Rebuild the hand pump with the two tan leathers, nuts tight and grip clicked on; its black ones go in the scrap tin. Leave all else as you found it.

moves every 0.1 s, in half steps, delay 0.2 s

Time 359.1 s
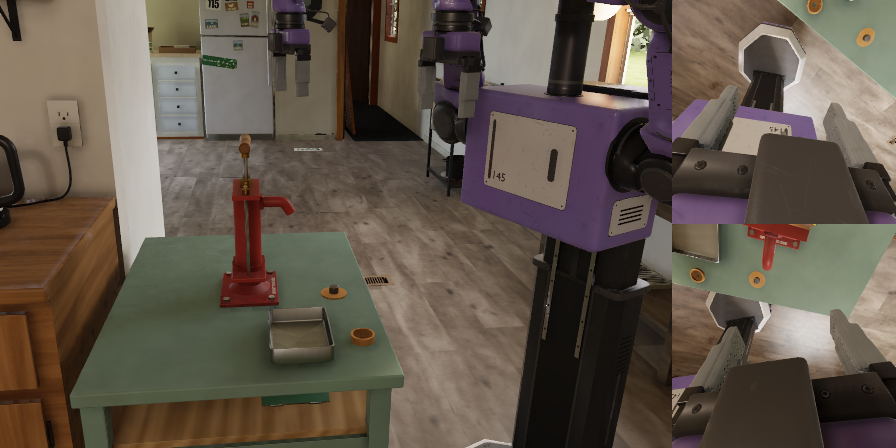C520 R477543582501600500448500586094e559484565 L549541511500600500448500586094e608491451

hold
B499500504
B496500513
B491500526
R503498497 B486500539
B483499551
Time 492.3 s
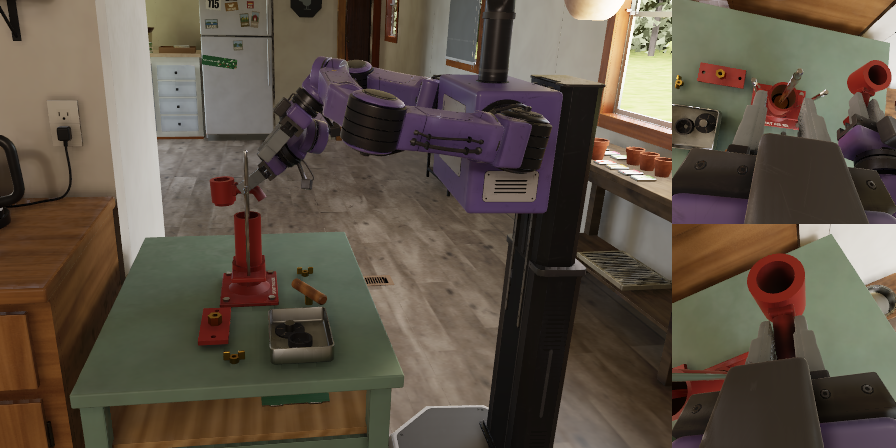C520 R445601606422562507510501599024e516544677 L464575566437577492488500599036e517542490

R535364436503488505500e503442478 L506616403504500463500e538566426
R537364434502486507500 L490618404503500465500e536564438
R540368431500486506500 L474620409503500467500e530560455
R542370428500486506500 L459616414503500467500e522558472
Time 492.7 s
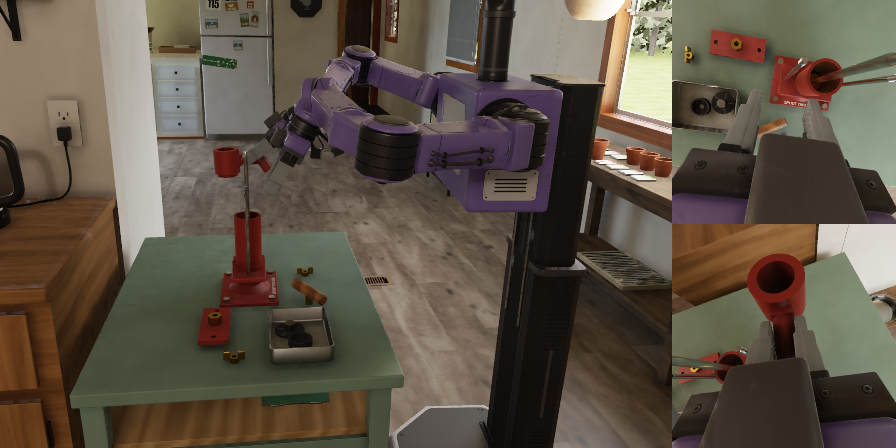C520 R451581596421561502504501600024e517534675 L467591551454588495489500599046e522550478

R546378421500486506500 L449616421503500467500e512556489
R551392412500484506500 L440616427503498467500e503550505
R552428410500484506500 L435618431505498468500e493550521
R550470416500484506500 L431616434504498470500e483548537
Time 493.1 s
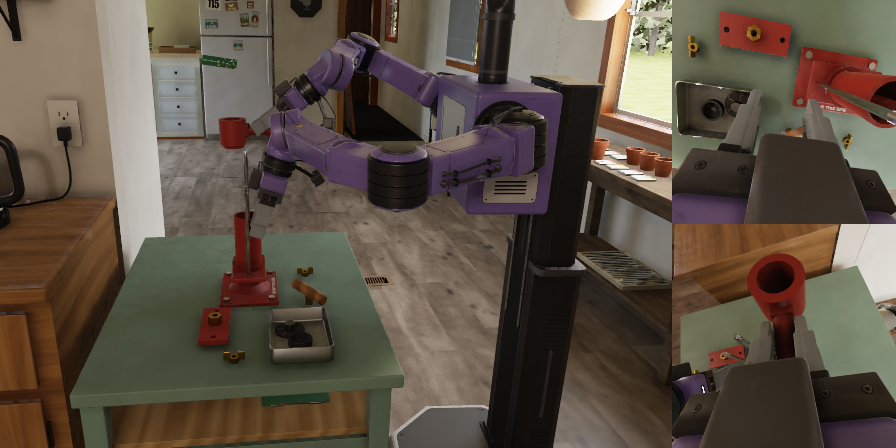C520 R457561585420560496496501600024e518526670 L461610538471596497489500599046e526559472

R539524435501488504500 L430616438504500470500e476548553
R527566457 L431610443503500472500e468546569
R516596478499496502500 L440594452502500475500
R507610492 L453574465503498480500
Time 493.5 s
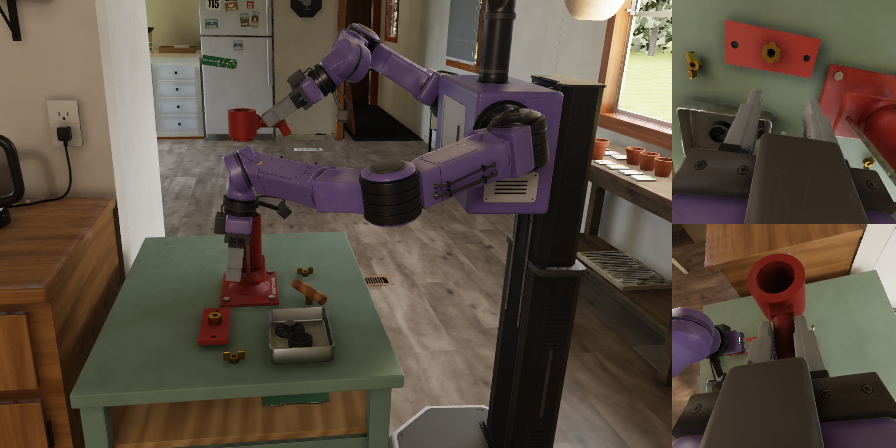C520 R465558572419558490488500599024e516520662 L450629527489599499488500599046e524567477

R505612497e476546490 L471546480
R504612499e476550490
R506604502e478550490 L497506497
R506596500
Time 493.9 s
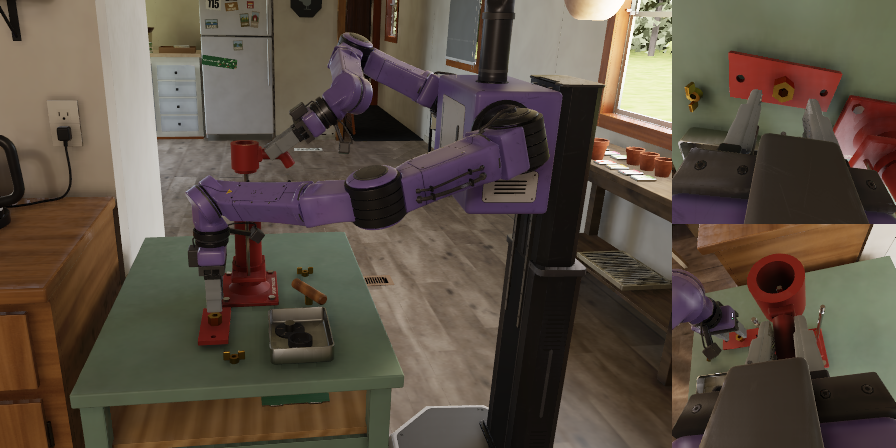C520 R465576570419558489487501599024e513526658 L443641521500600500487500599046e519572488

R504584499
R504570501
R502544501
R504522501
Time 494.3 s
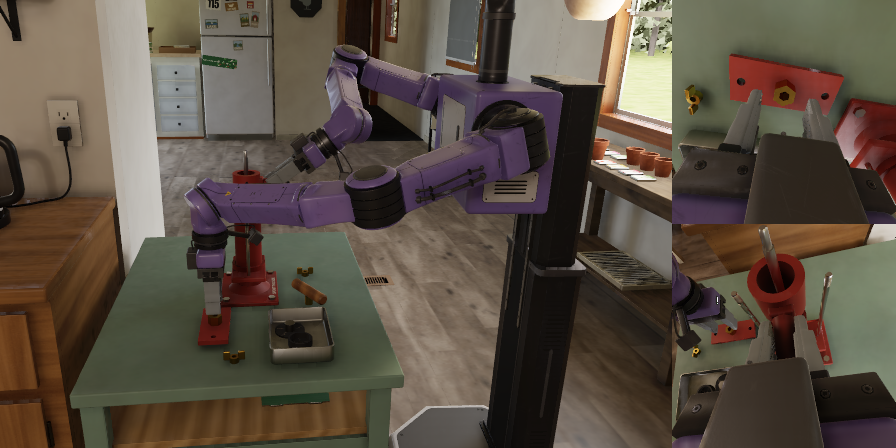C520 R466591570419558489487501599024e509533656 L442641521500600500487500599046e519572489

hold
hold
hold
hold
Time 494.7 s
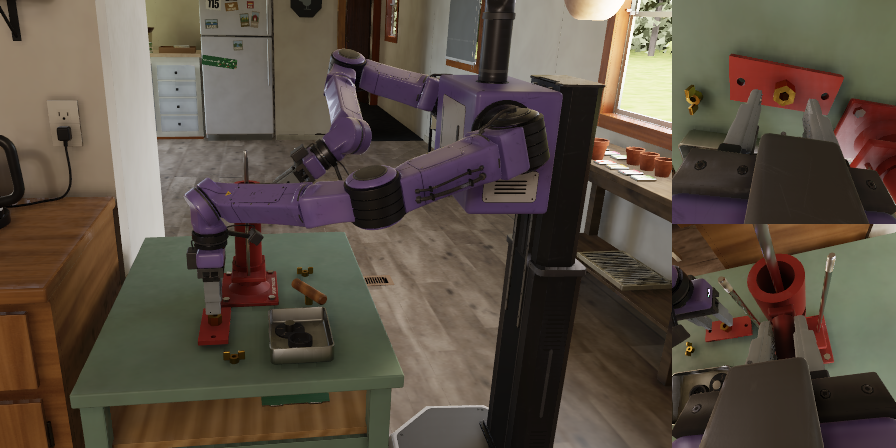C520 R466596570419558489487501599024e508536655 L442641521500600500487500599046e519572489

hold
hold
hold
L500498500
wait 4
R502500501
R502504501
R500508500499500504500
R500510500
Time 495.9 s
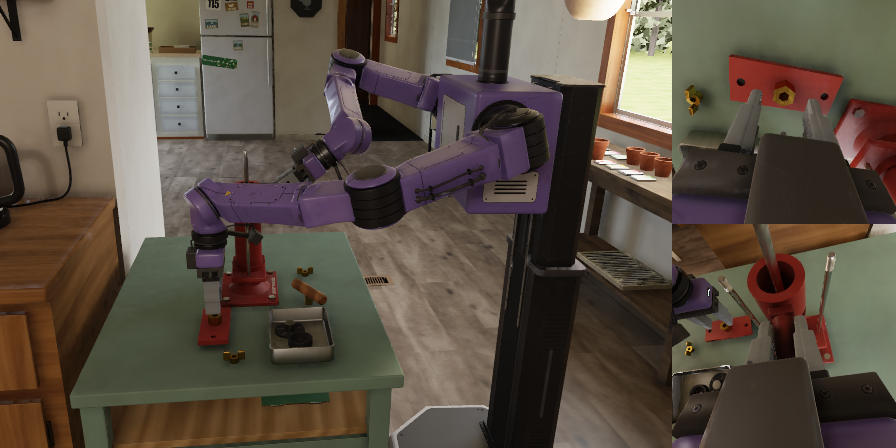C520 R466596570419558489487501599024e508536655 L442641521500600500487500599046e519572489

R500512500
R502512501e496514499
R502512501
R502508501
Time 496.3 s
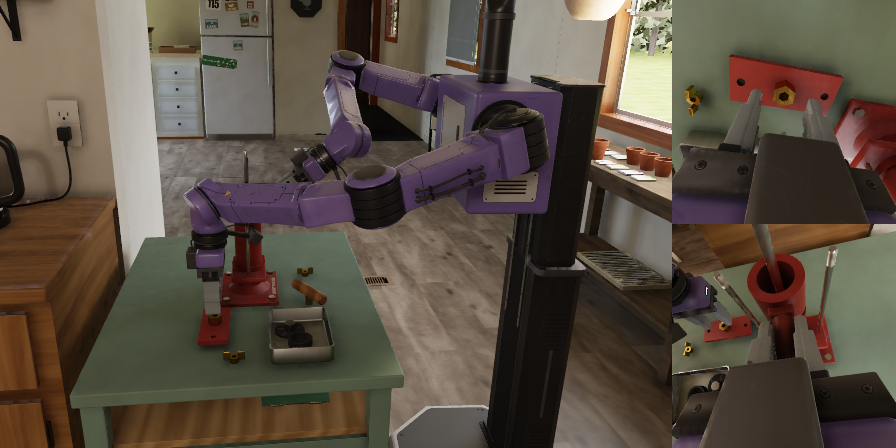C520 R465598570419558489487501599024e508537655 L442641521500600500487500599046e519572489

hold
hold
hold
hold
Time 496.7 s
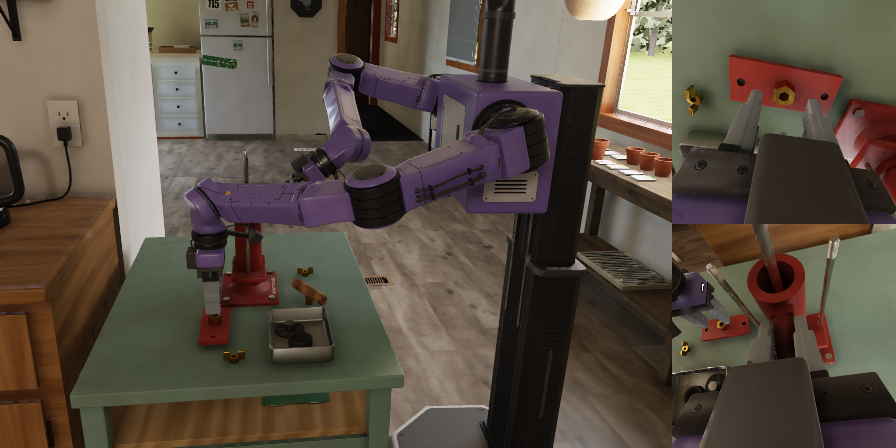C520 R465601570419558489487501599024e508539655 L442641521500600500487500599046e519572489

L501516503
L501532503
L502544501
L502544501
L502532501
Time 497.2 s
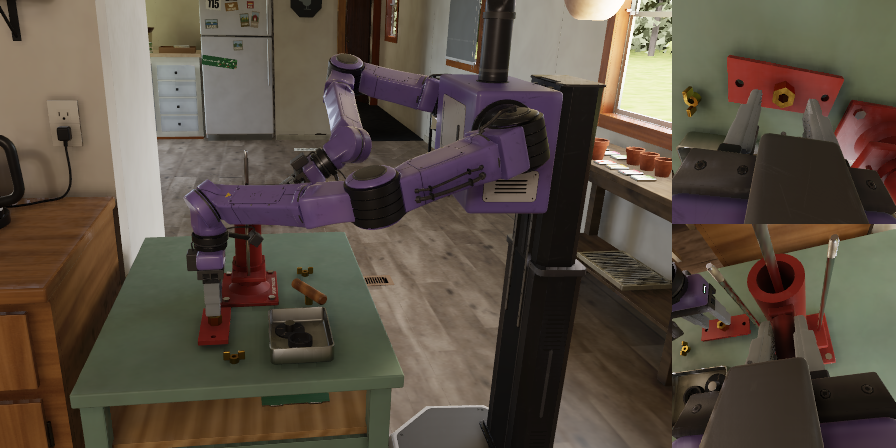C520 R465601570419557489487501599024e508539655 L442643521500600500487500599046e519573490

hold
hold
hold
hold
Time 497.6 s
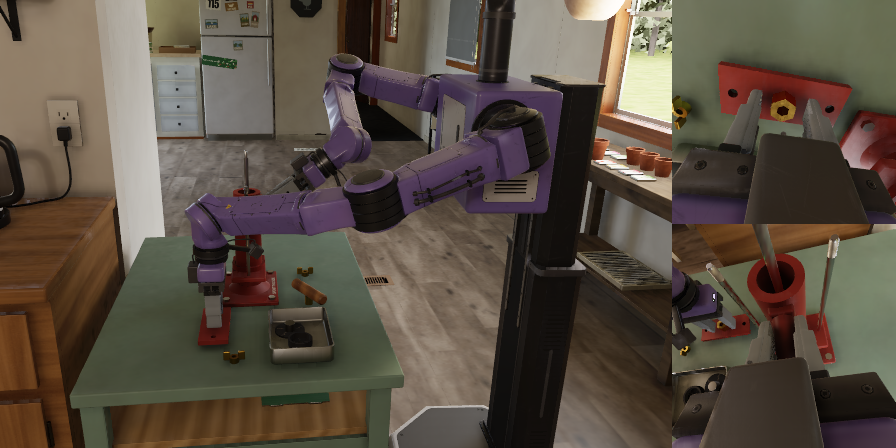C520 R465601570419557489487501599024e508539655 L442649521500600500487500599046e519575491

L500500500500500500460
L500500500500500500460
L500498500500500500465
hold
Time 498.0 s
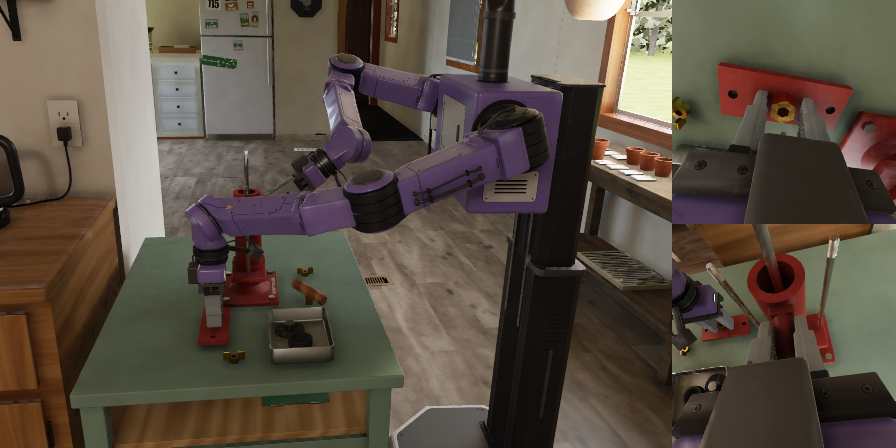C520 R465601570419557489487501599024e508539655 L442649521500600500487500599027e519575491

L502490501
L502476501e501498492
L500462500
L500450500
L499452502
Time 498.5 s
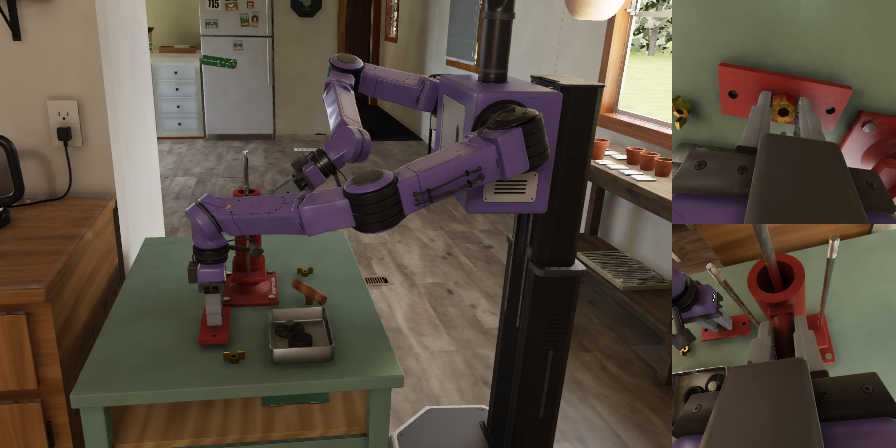C520 R465601570419557489487501599024e508539655 L442648521500600500487500599028e519575491

L501466503
hold
hold
hold
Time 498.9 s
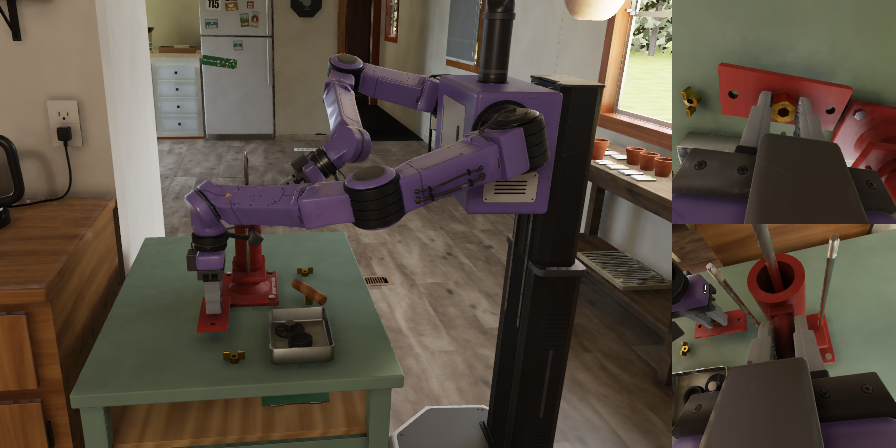C520 R465601570419557489487501599024e508539655 L442642521500600500487500599028e519573489

hold
L500470506
L502442513
L501406522e494466494
L502382530500498500500e490458499
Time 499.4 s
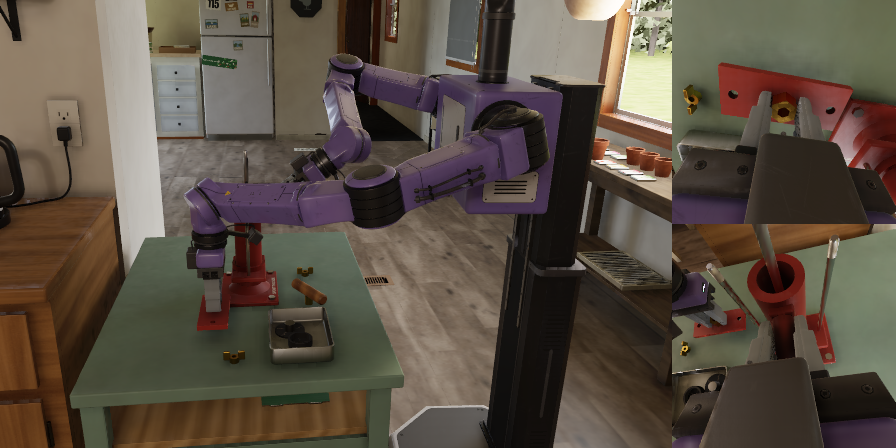C520 R465601570419557489487501599024e508539655 L442640522500600500487500599028e519572489

L501366534
L500360536500496500500
L500358536
L500358538e486436523
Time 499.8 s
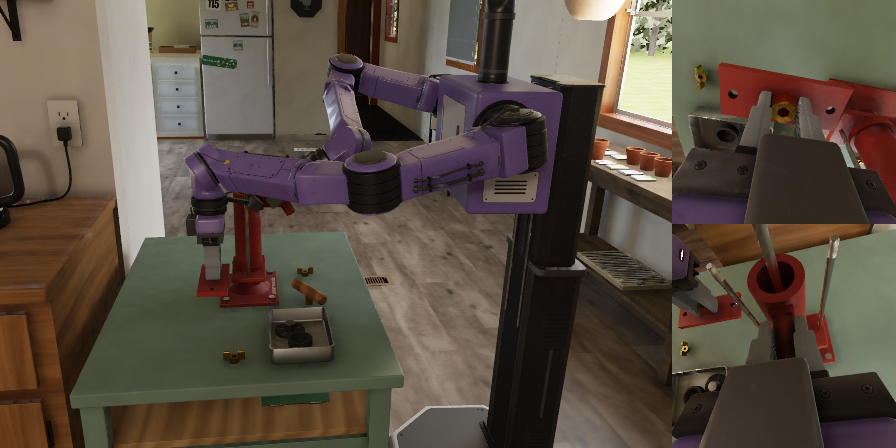C520 R465601570419557489487501599024e508539655 L442623526500600500486500599028e518566488

Re500502500 L500356538500498500500e487436527
L502358539e488436534
L504356539500498500500e492430537
L505358540e494428542
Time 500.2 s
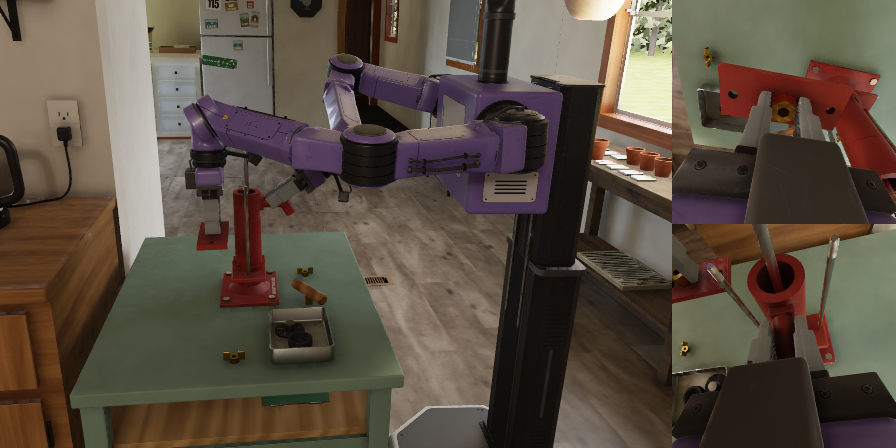C520 R465601570419557489487501599024e508539655 L442601532500600500485500599028e515556491

L510358544
L515362549
L522370560499502502500
L528380573e504434563
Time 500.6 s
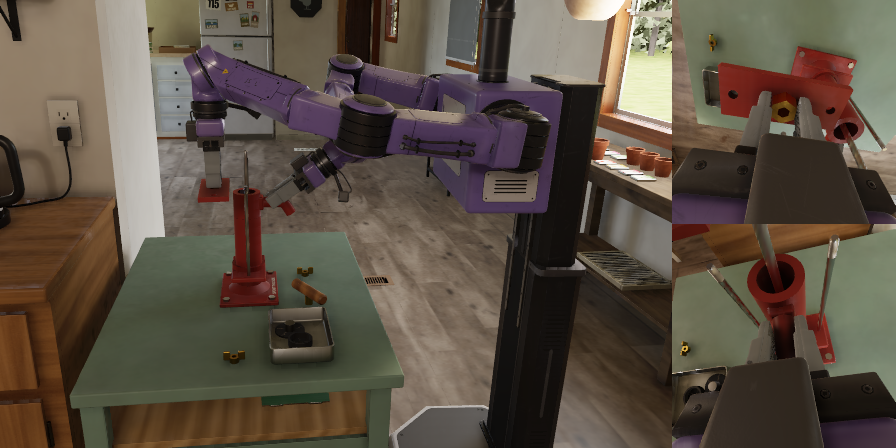C520 R465601570419557489487501599024e508539655 L442579538500600500484500599028e514545497

L537400591e508446564
L542424605500504500500e505460571
L544458612
L542488607500504500500
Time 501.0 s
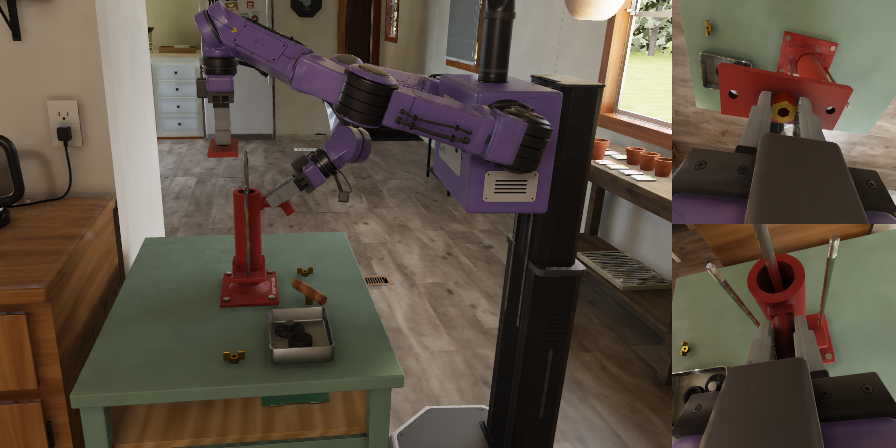C520 R465601570419557489487501599024e508539655 L447561550500600500485500599028e514533506

L532518585
L523534556
L513530530
hold
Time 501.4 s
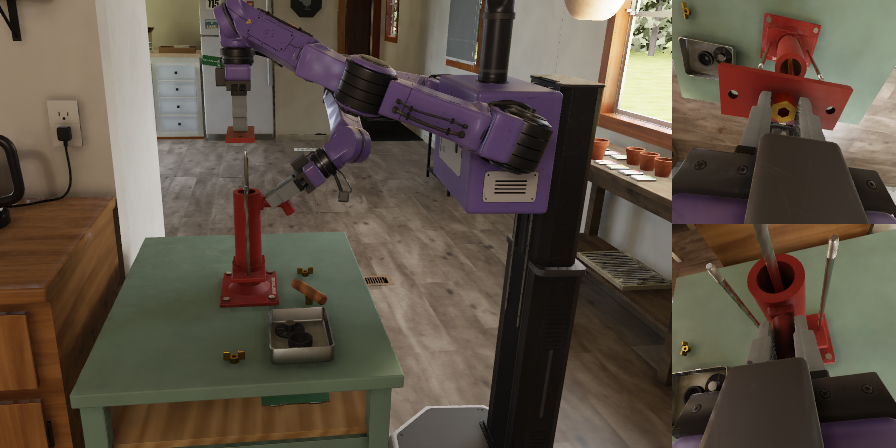C520 R465601570419557489487501599024e508539655 L452560566500600500486500599028e515530515

L503504503
hold
hold
hold
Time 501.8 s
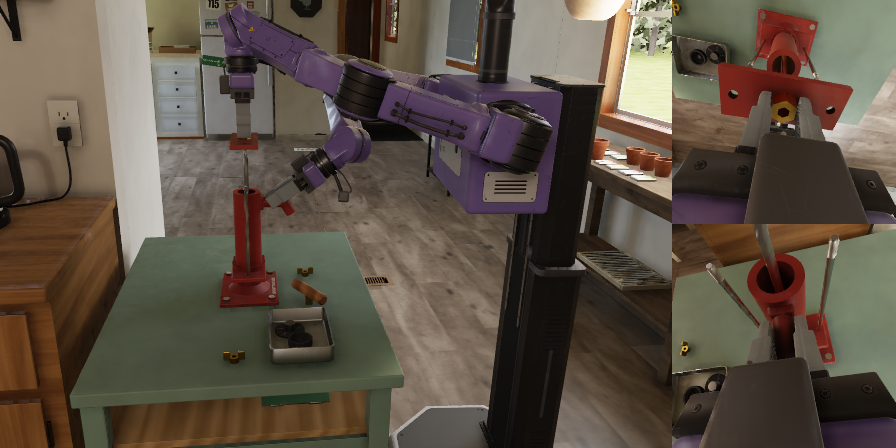C520 R465601570419557489487501599024e508539655 L453564569500600500487500599028e514532516

L504504499
L506514500
L506522500
L504524499
L502526501e495522490
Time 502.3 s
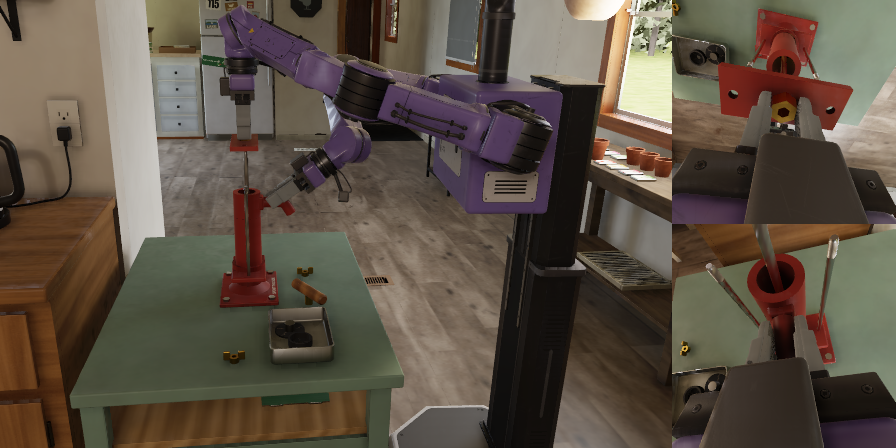C520 R465601570419557489487501599024e508539655 L453565569500600500487500599028e514532515

L502532501
L502542501
L502550501
L503558499
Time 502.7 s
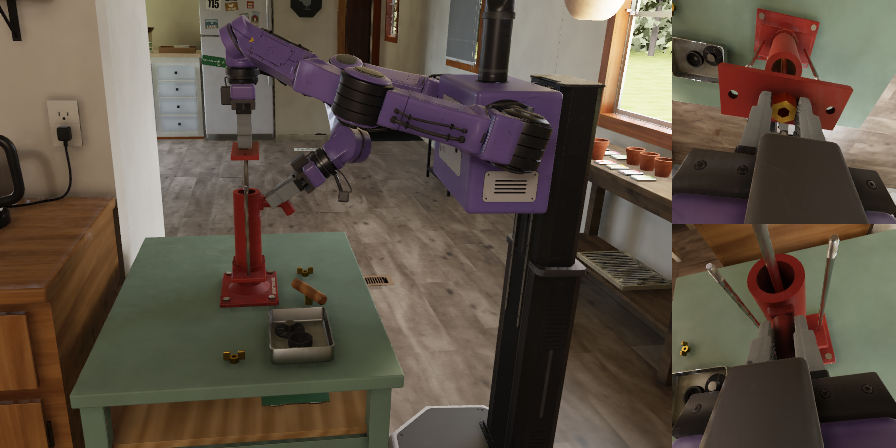C520 R465601570419557489487501599024e508539655 L453570569500600500487500599028e513536513

L502558501e497538484
L501556498
L502548501
L502538501
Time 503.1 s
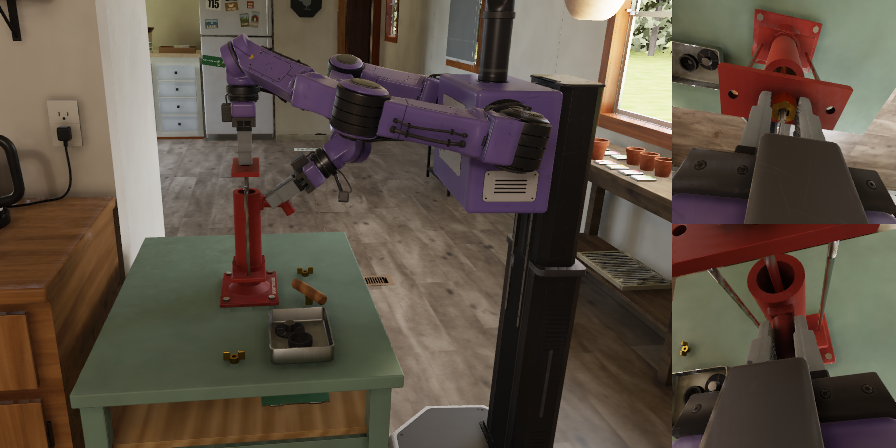C520 R465601570419557489487501599024e508539655 L453579569500600500487500599028e512540511

L504532501
L503526499
L503524499
L503516499
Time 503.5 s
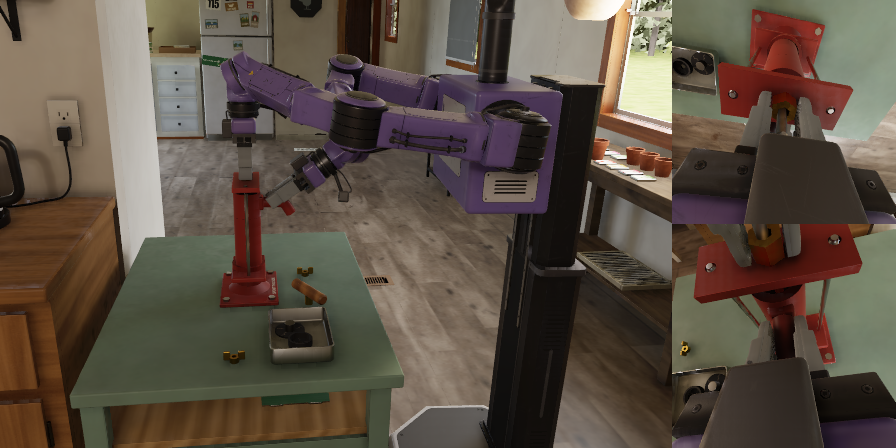C520 R465601570419557489487501599024e508539655 L453587569500600500487500599028e512545510

hold
hold
hold
R503500499500500500520 L502500501500500500518
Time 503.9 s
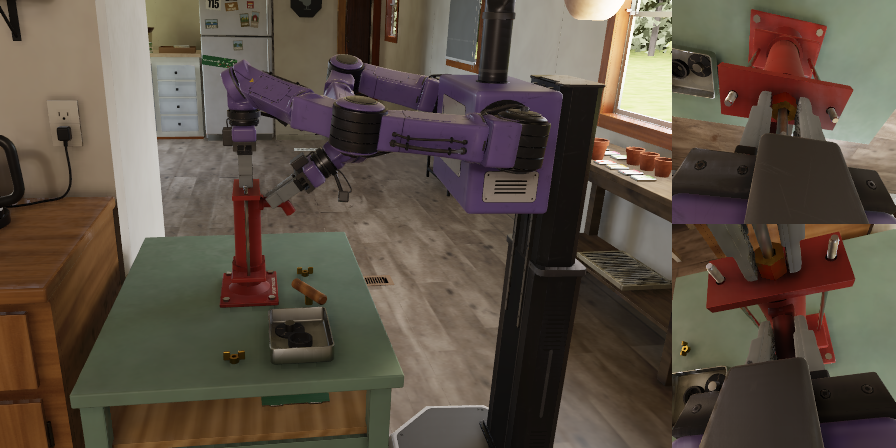C520 R465601570419557489487501599024e508539655 L453591569500600500487500599028e512546509

hold
hold
hold
hold
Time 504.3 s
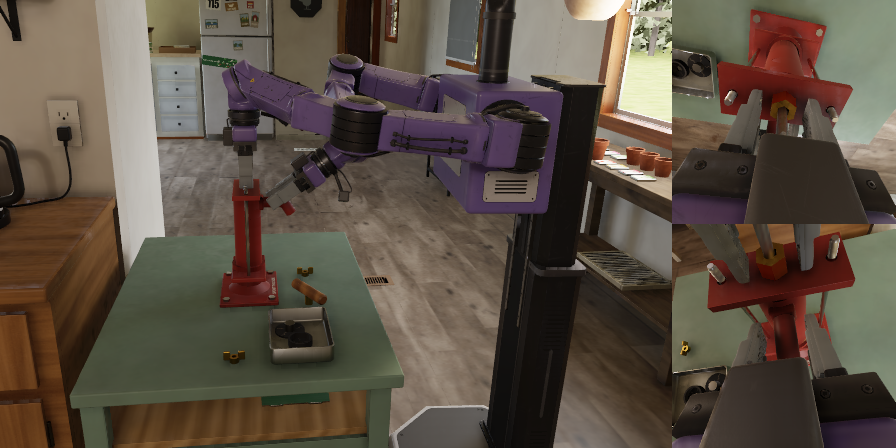C520 R466600570419557489487501599044e508539654 L453591569500600500487500599046e512546509

hold
R504498501 L503496499
R520484503 L515478501
R542470506501500498500 L531458502e503480484
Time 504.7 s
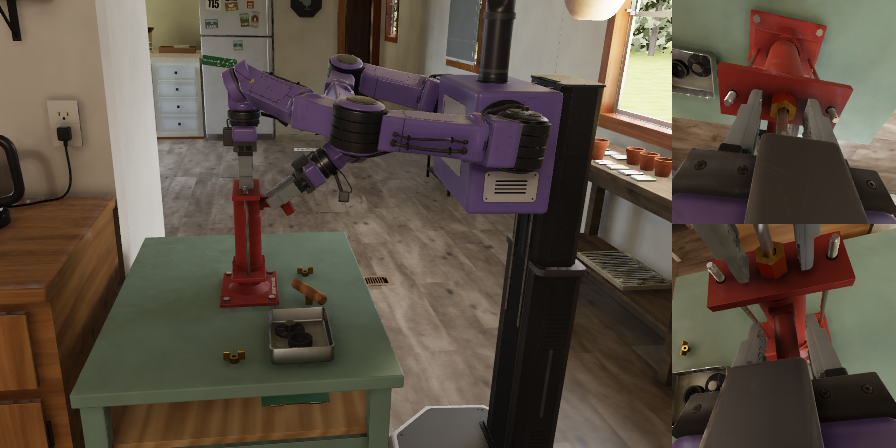C520 R466601570419558489487501599044e508539654 L453591569500600500487500599046e512547509

R566458510501500490500 L552444503e508472469
R582454515502500482500 L569444496500502500500e511470455
R588468521504500470500 L576470475e514482435
R588490528505500460500 L577504452
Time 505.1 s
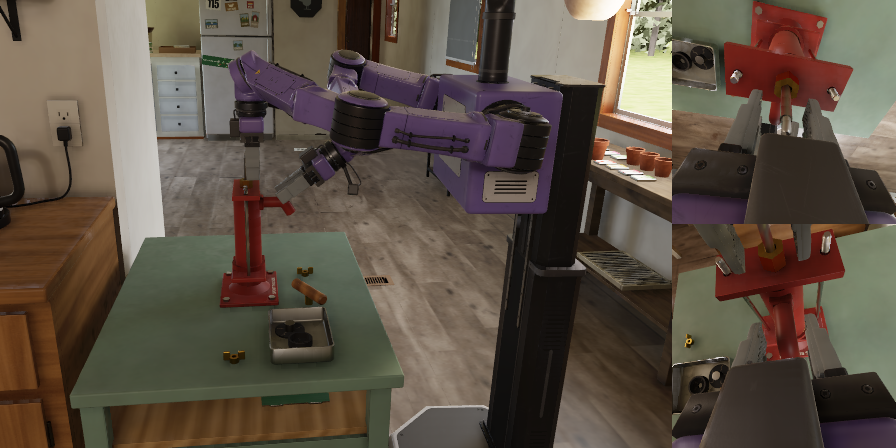C520 R472596571421560489487501599044e508536656 L458585569499600500487500599046e512544507

R577524535507500454500 L567540426501502498500
R563554538506500451500 L556566409501504498500e533538391
R545580543507500449500 L541582398e538550395
R529598546507500449500 L527590395e541560404
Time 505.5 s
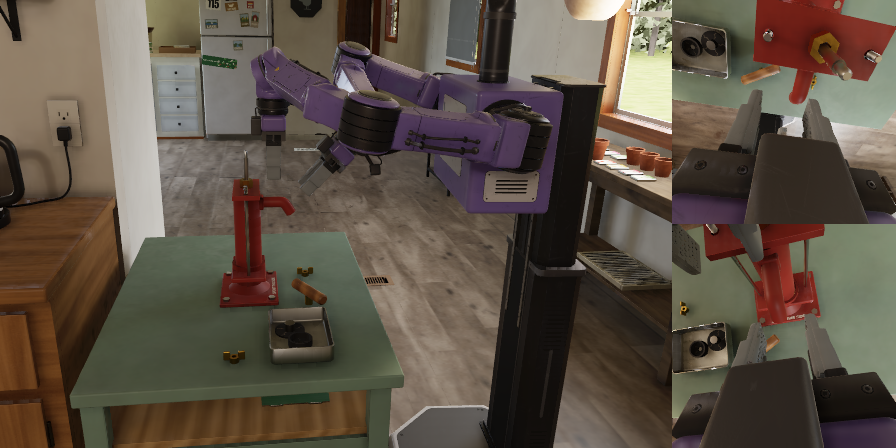C520 R485595576434575491487501599044e511531660 L470585562499600500488499599046e515543494

R515610549507500449500e501566540 L509592393e543560416
R504618550506500451480e500572536 L496592393499500497478e543560424
R497624547506500451500e501574528 L482592392e544556439
R490626543506500451500e499572516 L473592394e540554450
